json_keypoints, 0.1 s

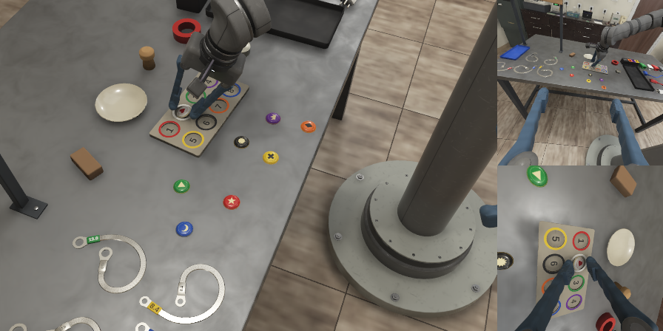R 583 -314 31, 28 -32 -91, 59 -69 42, 26. L 430 184 232, 41 -79 -46, -88 -47 1, 124. Camera 920 271 776, -37 -44 -82, -77 63 1
{"right": {"points": [549.8, -276.3, 140.3, 569.5, -298.6, 21.8, 596.7, -330.2, 41.2]}, "left": {"points": [380.3, 278.5, 287.3, 366.0, 150.5, 232.6, 493.4, 217.6, 231.8]}}

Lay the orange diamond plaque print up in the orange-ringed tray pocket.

{"right": {"points": [551.3, -277.8, 140.3, 570.8, -300.1, 21.8, 598.1, -331.7, 41.1]}}
